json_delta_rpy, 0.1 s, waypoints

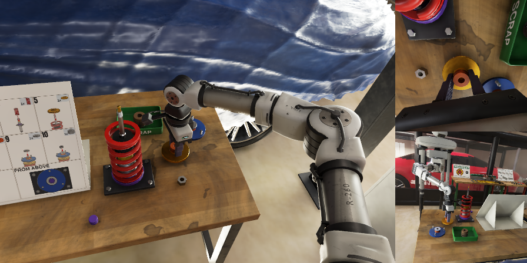R 830 -34 779, 0 1 -100, 100 3 0, 34. Camera 321 185 1446, 60 -34 -73, -40 -91 10

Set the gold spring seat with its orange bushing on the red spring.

{"arm": {"position": {"x": 0.0, "y": -0.1, "z": 67.1}, "rotation": {"roll": 0.5, "pitch": 0.2, "yaw": -0.2}, "grip": 0.18}}
